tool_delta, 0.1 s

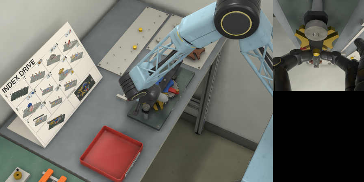R 72 1300 1044, 29 80 52, -87 -1 50, 13, tips 0 -24 158, 30 95 176, 0 13 161, -30 100 175. Base. Camera 1371, 0 78 63, 100 0 0

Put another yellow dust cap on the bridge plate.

R500500500500500500516t500493500i500517491m500512500r500514491 B500500500
